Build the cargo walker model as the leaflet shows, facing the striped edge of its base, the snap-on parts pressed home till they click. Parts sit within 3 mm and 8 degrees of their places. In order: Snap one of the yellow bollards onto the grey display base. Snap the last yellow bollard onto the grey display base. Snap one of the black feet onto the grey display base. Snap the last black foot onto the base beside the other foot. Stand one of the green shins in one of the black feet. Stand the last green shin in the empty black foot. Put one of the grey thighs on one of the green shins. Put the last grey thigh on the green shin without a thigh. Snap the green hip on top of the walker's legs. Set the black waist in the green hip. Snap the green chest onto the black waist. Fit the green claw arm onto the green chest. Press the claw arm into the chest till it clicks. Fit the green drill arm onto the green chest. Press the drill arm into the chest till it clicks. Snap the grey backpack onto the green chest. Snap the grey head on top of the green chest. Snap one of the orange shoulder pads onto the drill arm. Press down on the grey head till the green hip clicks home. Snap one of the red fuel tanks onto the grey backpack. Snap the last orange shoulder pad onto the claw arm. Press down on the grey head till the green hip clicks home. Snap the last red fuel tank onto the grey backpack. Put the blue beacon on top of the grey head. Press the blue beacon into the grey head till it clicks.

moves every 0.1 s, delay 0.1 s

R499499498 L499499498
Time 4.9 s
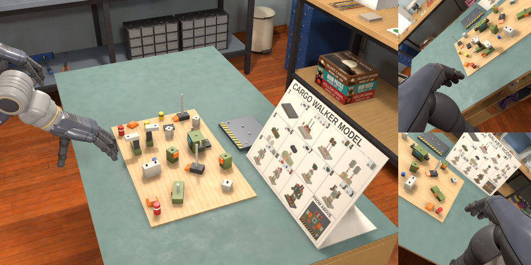C535 R432659446500600500593500538096t515488623i521606624m504606625r487607622l472604602e351655448 L364658531500600500407500462096t515512623i521394624m504394625r487393622l472396602e279654537

R499498498 L499497498
R500493499e500493500 L500492499e500493500
R500485499e500486500 L500485499e500486500
R499479498e500480500 L499479498e500481500
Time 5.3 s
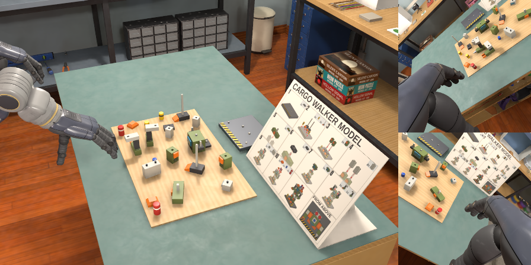C535 R432655446500600500593500537096t515488623i521606624m504606625r487607622l472604602e351651448 L364655531500600500407500462096t515512623i521394624m504394625r487393622l472396602e279650537

R499475498e501477500 L499475498e501477501
R499474498e501476500 L499474498e501476501
R500476498e501477500 L499476498e501478501
R500478499e501479500 L500478499e501480500
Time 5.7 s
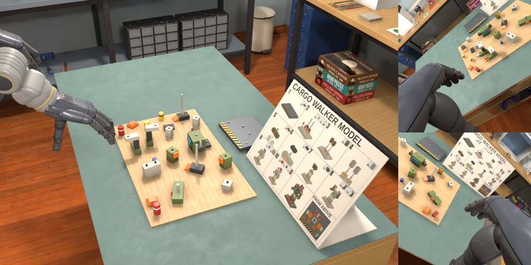C535 R432644446500600500593500537096t515488623i521606624m504606625r487607622l472604602e351640448 L364644531500600500407500463096t515512623i521394624m504394625r487393622l472396602e280640538

R499479499e500480500 L500478499e500479500
R499480498e499480500 L499479499e500480500
R499481498e500481500 L499481498e500482500
R499481499e500482500 L499481498e500483500
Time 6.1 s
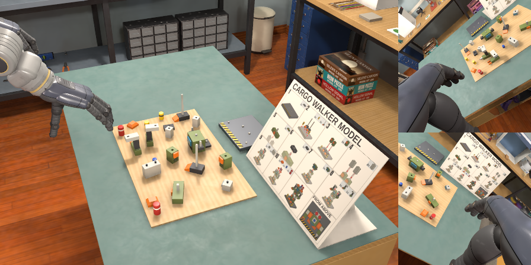C535 R432635446500600500593500537096t515488623i521606624m504606625r487607622l472604602e351632448 L364635531500600500407500462096t515512623i521394624m504394625r487393622l472396602e280631538

R500480499e500482500 L499480498e500482500
R500480498e500481500 L499480499e500481500
R499484498e499483500 L499483499e499484499
R499490498e498488499 L499489498e498489498
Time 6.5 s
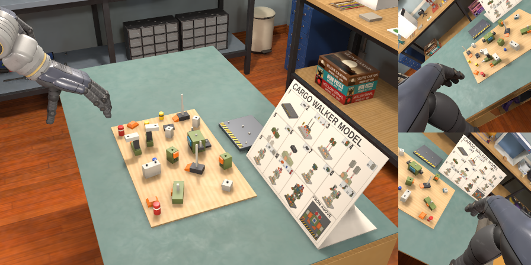C535 R432627446500600500593500537096t515488623i521606624m504606625r487607622l472604602e351623448 L364627531500600500407500462096t515512623i521394624m504394625r487393622l472396602e280623538

hold
hold
hold
hold
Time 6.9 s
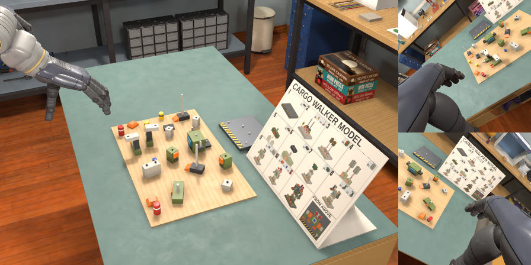C535 R432626446500600500593500537096t515488623i521606624m504606625r487607622l472604602e351622448 L364626531500600500407500462096t515512623i521394624m504394625r487393622l472396602e279622537

hold
hold
L499502500500498501500
L499509503499494502500
L499518506499490504500
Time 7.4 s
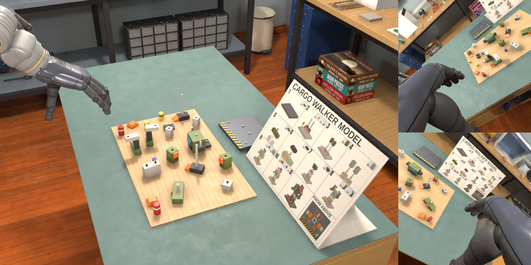C535 R432626446500600500593500537096t515488623i521606624m504606625r487607622l472604602e351622448 L363627531499600499408499460096t515512623i521394624m504394625r487393622l472396602e279622537

R499499499 L498526509499486506500
L495533512499482508500
L492539513499479509500e497502498
L490542512501478508500e497502497
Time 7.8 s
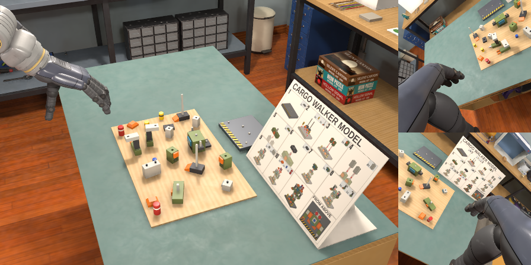C535 R432626446500600500593500537096t515488623i521606624m504606625r487607622l472604602e351622448 L362640536489599495421488440096t515512623i521394624m504394625r487393622l472396602e279623537

L488543510504478508500e498504498
L486542508506478507500e500503499
L485539507507480506500e500504499
L485536505508482505500e500505499
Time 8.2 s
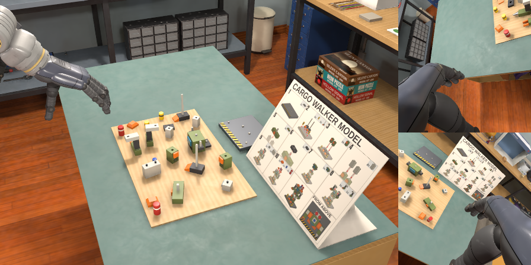C535 R431626446500600500593500537096t515488623i521606624m504606625r487607622l472604602e351622448 L356660541479598495448485416096t515512623i521394624m504394625r487393622l472396602e278625536

L486531502509485504500e501504500
L487526500508489502500e500502499
L489520499507491501500e499501500
L491514498506493500500e501503499
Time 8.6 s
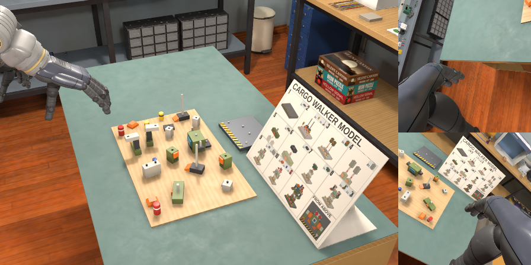C535 R432626446500600500593500537096t515488623i521606624m504606625r487607622l472604602e351622448 L350673543475597502467493406096t515512623i521394624m504394625r487393622l472396602e278627535

L494510497504496500500e500501500
L497505498502498500500e501501500
hold
hold
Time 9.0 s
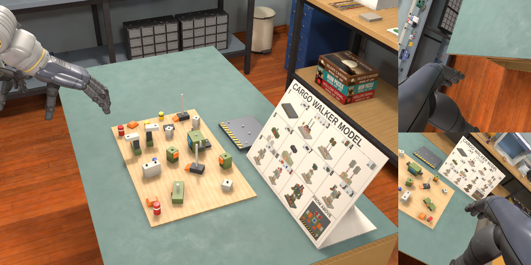C535 R431626446500600500593500537096t515488623i521606624m504606625r487607622l472604602e351622448 L348677543475597506473499404096t515512623i521394624m504394625r487393622l472396602e278627535

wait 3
L499498497
hold
L499499498501500500500
hold
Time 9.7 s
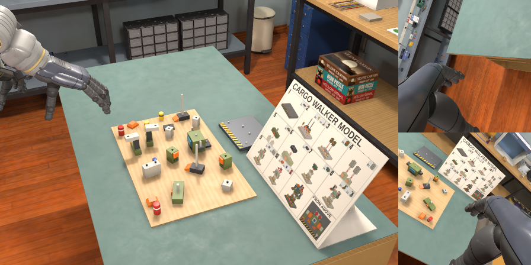C535 R431626446500600500593500537096t515488623i521606624m504606625r487607622l472604602e351622448 L348677543475597506473499404096t515512623i521394624m504394625r487393622l472396602e278627535

hold
hold
Li499500500m500508500r500502501
Li497500500m500530494r500525500l501510505
Li495500500m501553474r501555484l504540505
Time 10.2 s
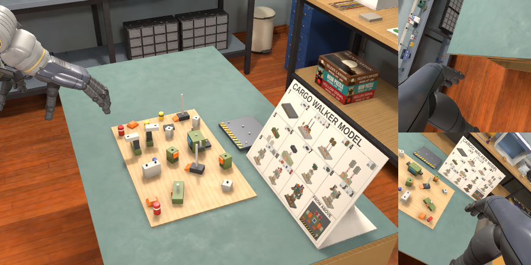C535 R431626446500600500593500537096t515488623i521606624m504606625r487607622l472604602e351622448 L348677543475597506473499404096t515512623i520394624m504405625r488400623l472397603e278627535

Li495500500m502551453r502560458l507562484
Lm502530457r502539446l506552457
Lm501510475l503525456
Lm500501492l500503473
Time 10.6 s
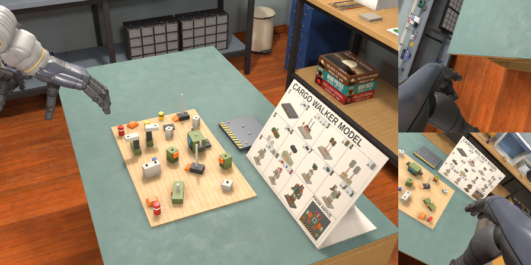C535 R431626446500600500593500537096t515488623i521606624m504606625r487607622l472604602e351622448 L348677543475597506473499404072t515512623i515395624m506456577r490460570l479462570e278627535

Lm500501498r500499496l500500493
Lm500500499l501500498
Lr500500499l501500498 B502503496
B506511487
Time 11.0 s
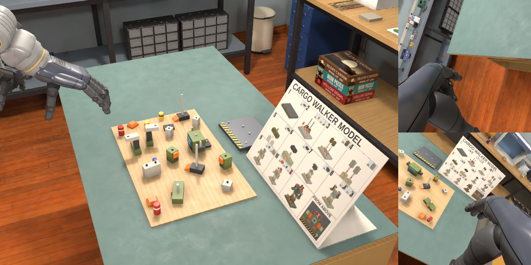C535 R432626445500600500593500537096t515488623i521606624m504606625r487607622l472604602e351622448 L348677543475597506473499404072t515512623i515395624m506456574r490460566l479462562e279627536

B511522475
B517533464
B523541454
B526546447
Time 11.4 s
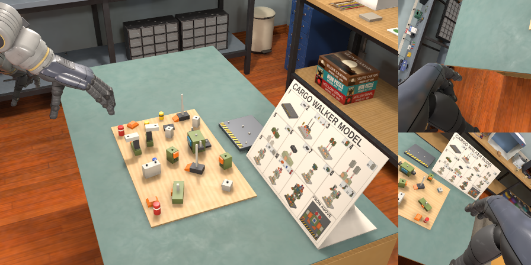C535 R436626447500600500596500527096t515488623i521606624m504606625r487607622l472604602e356622459 L363677553476597509463499407072t515512623i515395624m506456574r490460566l479461560e294627554

B528550443
B529551442
B528548443
B525544448
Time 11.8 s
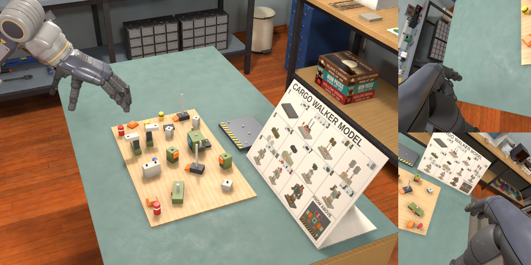C535 R445626452500600499600500509096t515488623i521606624m504606625r487607622l472604602e368622476 L392677569477597513447499415072t515512623i515395624m506456574r490460566l479461560e323627581

B521539455
B517531465
B511521476
B505510489
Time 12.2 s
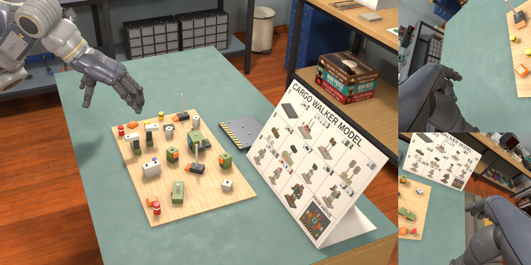C535 R451626453500600500600500498096t515488623i521606624m504606625r487607622l472604602e377622486 L412678575479597515437499422072t515512623i515395624m506456574r490460566l479461560e344627595

hold
B500500499
B501501498
B502503497
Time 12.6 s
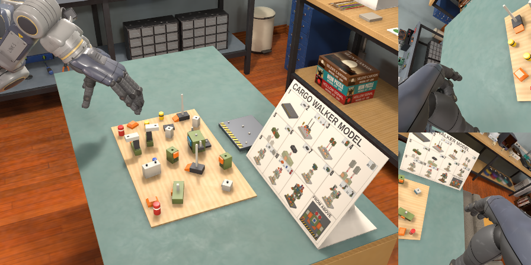C535 R450626451500600500600500497096t515488623i521606624m504606625r487607622l472604602e377622486 L412676573479597516437500423072t515512623i515395624m506456574r490460566l479461560e345627595

B502504496
B502505495
B503506494
B503506493
